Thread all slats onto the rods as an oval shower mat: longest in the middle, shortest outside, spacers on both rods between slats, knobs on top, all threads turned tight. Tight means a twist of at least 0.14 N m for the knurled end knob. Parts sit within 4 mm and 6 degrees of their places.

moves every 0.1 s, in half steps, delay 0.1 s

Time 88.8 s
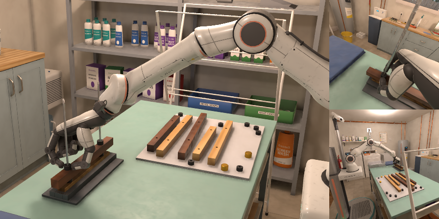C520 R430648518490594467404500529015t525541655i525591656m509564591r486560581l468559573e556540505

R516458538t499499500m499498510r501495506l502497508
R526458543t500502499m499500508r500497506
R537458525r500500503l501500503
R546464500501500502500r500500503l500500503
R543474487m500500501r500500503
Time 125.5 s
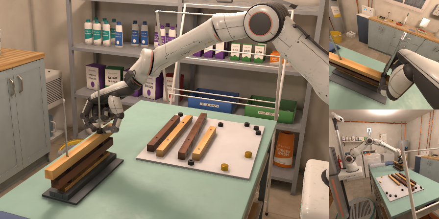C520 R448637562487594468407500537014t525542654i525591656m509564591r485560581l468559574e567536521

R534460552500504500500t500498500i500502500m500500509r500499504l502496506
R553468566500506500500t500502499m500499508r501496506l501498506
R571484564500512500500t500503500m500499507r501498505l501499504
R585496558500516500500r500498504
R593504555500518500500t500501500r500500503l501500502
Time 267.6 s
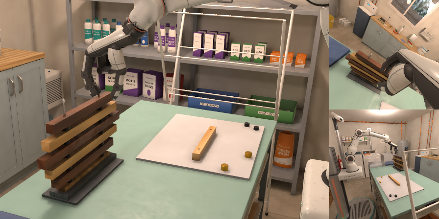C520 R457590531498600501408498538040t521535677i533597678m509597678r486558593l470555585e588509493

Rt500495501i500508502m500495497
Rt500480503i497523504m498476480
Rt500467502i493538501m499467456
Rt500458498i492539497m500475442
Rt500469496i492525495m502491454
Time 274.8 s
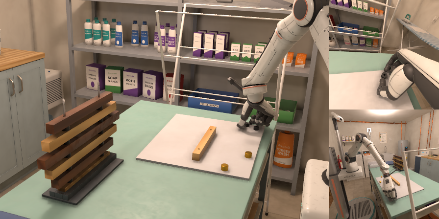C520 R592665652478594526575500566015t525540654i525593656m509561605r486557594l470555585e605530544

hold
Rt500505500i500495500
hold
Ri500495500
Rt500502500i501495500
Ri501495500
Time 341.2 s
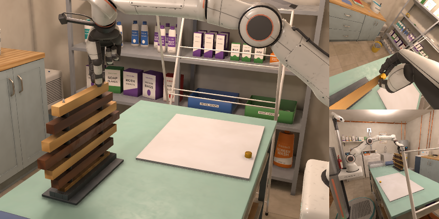C520 R448590561501600500479500598021t521545676i534587678m508588678r486560579l469559572e559534500

R505494504500430503500i500502500r500499501l500499501
R504496502498428504500r500499505l500498505
R505496504499430506500i499501500r500499505l501496506
R505494504499436506500t501500500r500498509l501498507
R504494502498440504500r500499506l501499504
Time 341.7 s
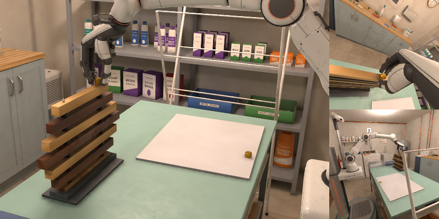C520 R448590561502600500423501564025t520543676i534590678m508590678r486559584l469556576e572522504

R502496503498440504500r500500505
R502498503498442504500r500500503l501500502
R502500503500442503500r500500503l501500503
R501500502498440501500r500500503
R501498502496436501500l500500502
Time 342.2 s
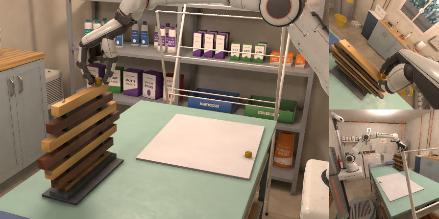C520 R448589561501600502401500512025t521543676i533590678m508590678r486558592l470555582e572525511

R502498503496440501500r500499501
R504500505497454502500l500500501
R506500501498470501500
hold
hold
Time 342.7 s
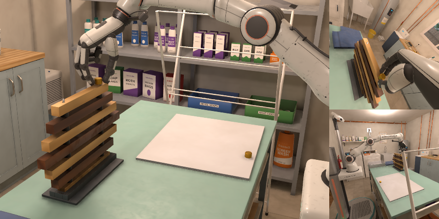C520 R448589562499600501406500466025t521543676i533590678m508590678r486557594l470555584e564539521

hold
hold
Rt500504501i500495500m501495500
Rm501494500
Rt500505500i500494500m500494500
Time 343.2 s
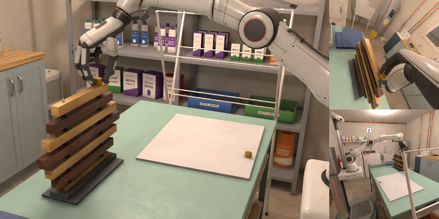C520 R448590562500600500406500465021t521545677i533587678m509588678r486557594l470555584e563541522

R502498499500502500500t500502499m500494499
Rt500504499i500498499m500498499
R503498500500504500500t500509498i500497499m500497499r500501498l501501498
R503498500500514500500t501513497i499496499m499496498r500500496l501501496
R503496498500528500500i499495498r500500496
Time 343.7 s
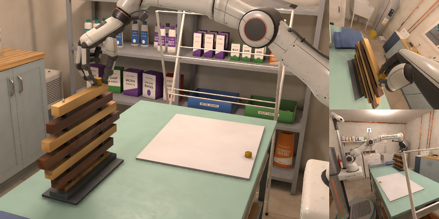C520 R448590562500600500405500468016t521547677i534585678m509584679r486557593l470556583e564540522

R503496498500542500500r500500496l501501496
R502496499500554500500r500500496l501501497
R500496497501556502500r500500496l500501497
R503494498501554502500m500495498r499501496l500500497
R503494498501552502500r499501496l500501497
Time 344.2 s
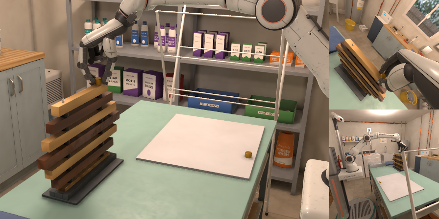C520 R448590562500600499401500512015t521548677i534585678m509584678r486557586l470557577e571527513

R502494499503552500500
R502494499503550500500r500501496l500501497
R502494499503552500500
R502494499502554499500
R500494497503556498500r499502499l500501499
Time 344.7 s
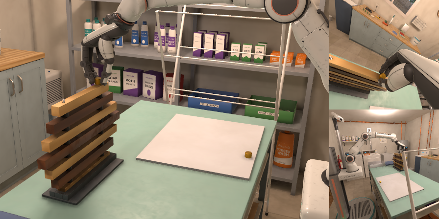C520 R449590561499600498419500558015t521548677i534585678m509584678r486558581l469559573e574521505

R500496497503568498500
R500496497502574499500
R499496498502574499500r500502499
R499496498502566496500
R500496497502550496500
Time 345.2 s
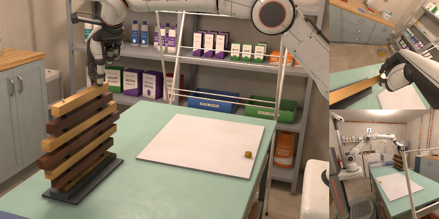C520 R448589561498600499471500596015t521548677i534585678m509584678r486561579l469560572e565528501

R503498498500532497500
R503498498500516497500
hold
hold
hold
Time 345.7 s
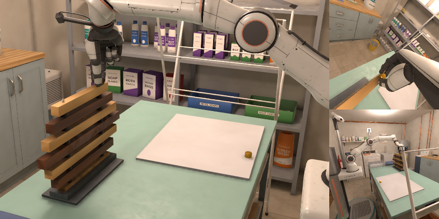C520 R448589561500600500491500600015t521548677i534585678m509584678r486561579l469560572e555539501

Rt501505499i499497500m500497499
Rt500499500i500499500m500499500
Ri500501500m500501500
R502498499500496500500t500499500i500502500m500502500
R503498500500484500500t500498500i500502500m500502500
R506496501500468500500t500497500i500503500m500503500
R506496501498448501500t500495499m500505499r500498505l501497503
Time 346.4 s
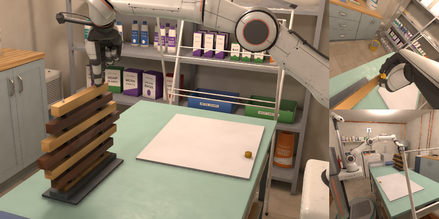C520 R448589561500600500486500599019t521546677i534587678m509587679r486561579l469560572e557537501

R504496502500432503500t500497499m500503499l500498504
R505496504501428504500t500499500r500497509l501497508
R504494502499426506500r500499506l501499505
R504494502498430504500r500500505
R505494504500438503500r500500503l501500502
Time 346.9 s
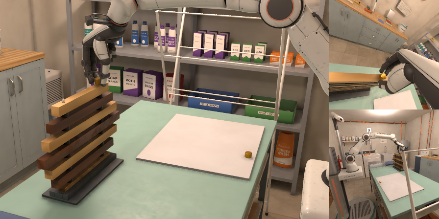C520 R448590561501600500431501573026t521542677i534590678m509591678r486558588l469556580e570523503

R505496504500440503500r500500503l500500502
R502498503498440504500r500500503l500500502
R502498503498440504500r500499502l500500503
R502500503497440502500r500499502
R502498503497440502500
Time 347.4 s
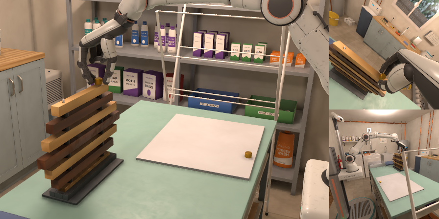C520 R448589561501600501402501522026t521542677i534590678m509591678r486558593l469556583e573524510

R502498503497436502500
R503498500497442502500
R504500502497456500500
R503500500497474500500
R503500500497488500500
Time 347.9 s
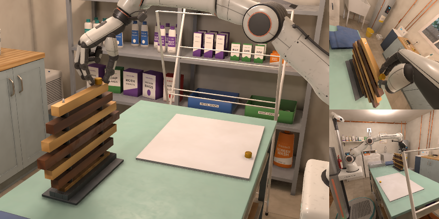C520 R448589562500600501405500469026t521542677i534590678m509591678r486557594l469556584e564538521

hold
hold
R504498499
Rt501506500i500494500m500495500
R502498499500502500500
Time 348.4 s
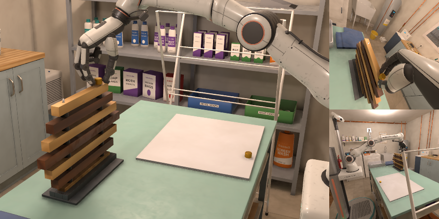C520 R448590562500600500407500464026t521542677i534590678m509591678r486557594l469556584e563542523

R502498499t500506500i500493500m500495500
Rt500500499i500498500m500495500
R504498499500502500500t500500499i499499499m500495500
Rt500503499i499496499m500500499
R502498499500508500500t501508499i499494499m500500499r500500498l501500499
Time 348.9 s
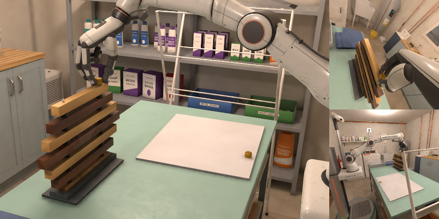C520 R448589562500600500406500466017t521546677i534584679m509583678r486557594l469556584e563542522

R502498499500520500500t501510498m500498498r500500496l501501496
R503496498500534500500i499494498r500500496
R503496498501548502500t502510498i499494498m500496499r500500496l501501496
R503496498501556502500t502511498m500496499r500500496l501501497
R503496498501556502500t502511497i498493498r500500496l501501497
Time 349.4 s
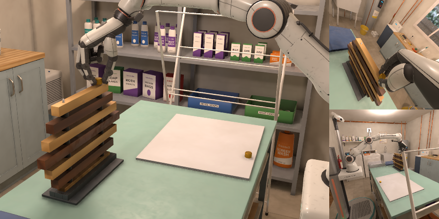C520 R448590562501600499401500490014t520547677i534583679m509584677r486557589l470557580e568531517

R502496499503554500500m500496498r500501496l500501497
R503496498503550500500t503511497r500501496l500500497
R503494498503550500500r500501496l500501497
R502494499502550499500
R502496499502552499500r499501497l500501497
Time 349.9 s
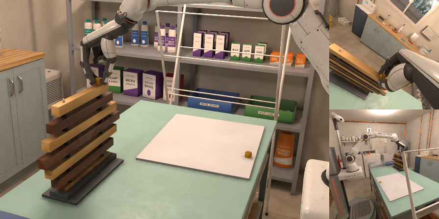C520 R449590561499600498408500540014t521548677i534583679m509584678r486558583l470558575e574522507

R502496499503556498500
R502496499503562498500r499502498
R500496497502570499500
R500496497502576499500
R500496497502572496500
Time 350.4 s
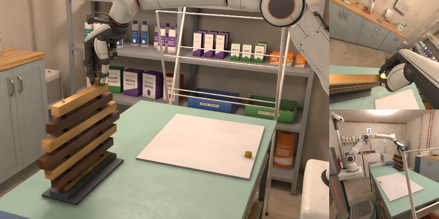C520 R448589561499600498445501583014t521548677i534583679m509584678r486560580l469559572e569524502

R500496497502560496500
R500498497502542496500
R503498498500524497500
R503498498500512497500
hold
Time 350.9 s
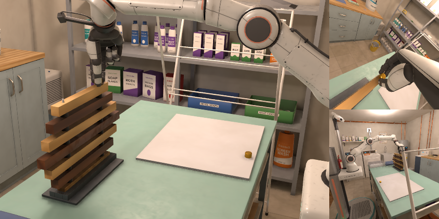C520 R448589561499600500490500600014t521548677i534583679m509584678r486560580l469559572e556537501

hold
hold
Rt502507498i499495498m500497499
R503498498500498500500t500502500i500499500m500499500
Rt500499500i500501500m500501500
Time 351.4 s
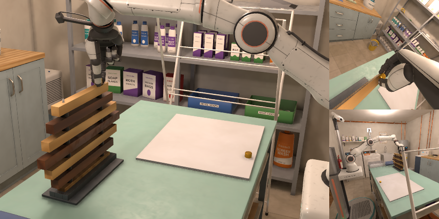C520 R448589561500600500492500600014t520548677i534583679m509584678r486560580l469559572e555539501

R504498499500496500500t500498500i500501500m500501500
R503498500500484500500t500498500i499502500m500502500
R503496500498468501500t500497500i499502500m500503500
R504496502498448501500t500495499i499507499m500506499r500499502l500499502
R504496502500432500500t501497500i500505499m500506500r501496505l501496504
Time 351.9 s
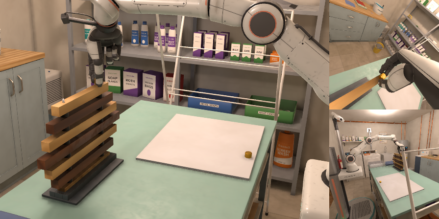C520 R448589561500600500473500596021t520545677i534587679m509588678r486560580l469559572e559534501

R505496504500428503500i500503499m500503500r500498508l500499506
R504494502499428506500m500499500r500499506l501499504
R505494504499432506500i500499500r500500504l500501505
R505494504500436503500r500500503
R504498502500440503500r500500503l500500502
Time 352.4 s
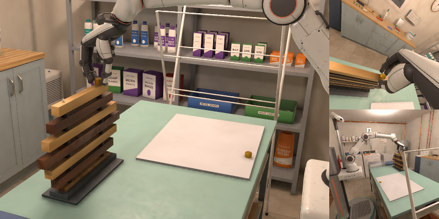C520 R448589561501600500419501559027t521542677i533591678m509591678r486557589l469557580e572522504

R502498503498442504500r500500503l500500502
R502498503498442504500r500500503
R502498503497440502500r500500503l501499502
R502498503497440502500
R502500503497438502500
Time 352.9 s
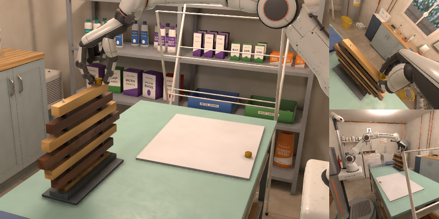C520 R448589561501600501400501505027t521542677i533590678m509591678r486557593l469557583e572526512

R503500500498442501500l501499501
R504500502497454500500
R503500500497472500500
hold
hold
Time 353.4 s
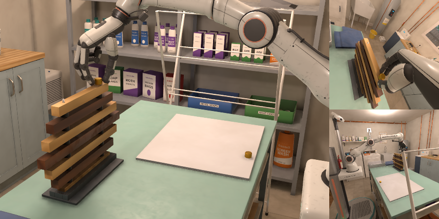C520 R448590562500600501406500465027t521542677i533590678m509591678r486557594l470555584e563541522

R504498499497500500500
hold
hold
Rt500506500i500495500m500496501
R504496499500502500500
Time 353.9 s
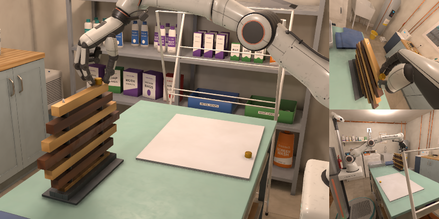C520 R448590562500600499406500465026t521542677i533590678m509591678r486557594l470555585e563542523

Rt500506500i500494500m500495500
Rt500501500i500494500m500494500
R502498499500502500500t500502499i500498499m500498499
R502500499500504500500t501507498i499498499m500498499r500501499l500500499
R503500500500514500500t501512497i499497499m500498498r500500496l500500497
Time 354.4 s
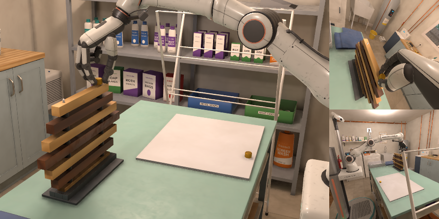C520 R448589562500600499406500467017t521546677i534584678m509585678r486557594l470555584e563541522

R503498498500528500500t501512497i499495499m500496498r500500496l501500496
R503496498501542502500i499495498r500500496l501501496
R503496498501554502500r500500496l501501496
R503496498503558500500t503510497r500500496l501501497
R502494499503556500500r500501496l500501497
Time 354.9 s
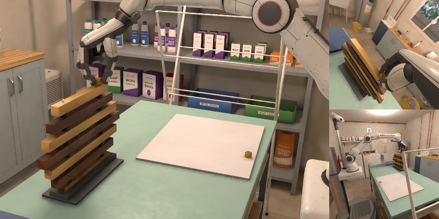C520 R449590562500600498400500502014t520549677i534584678m509585678r486557588l470557578e570529515

R500494497503552500500m499495498r499501496l500501497
R502494499503550500500
R502494499503550500500i499494498r499501496l500501497
R502494499503550500500
R502494499502554499500
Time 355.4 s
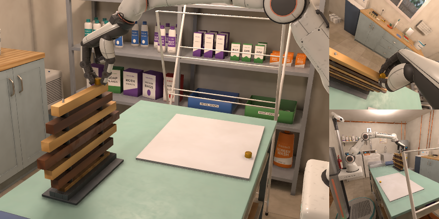C520 R449590561500600498413501550014t521549676i534585678m508584677r486558582l469558574e574522507

R502494499502556499500m500497499r500502498l500501499
R500496500502566499500
R500496500503574498500
R499496498503574498500r500502499
R500496497502568496500
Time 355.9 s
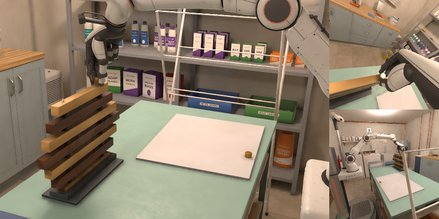C520 R448590561499600499458501591014t521549676i534585678m508584677r486560580l469560572e568525501

R502496499500550497500
R502498499500532497500
R504496499500516497500
hold
hold
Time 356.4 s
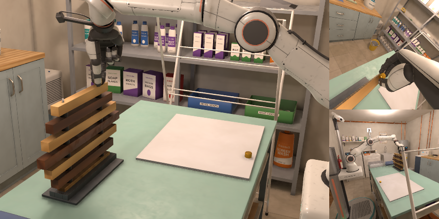C520 R448589561499600500492500600014t521549676i534585678m508584678r486561579l469560572e556539501

hold
hold
hold
R506494501
hold
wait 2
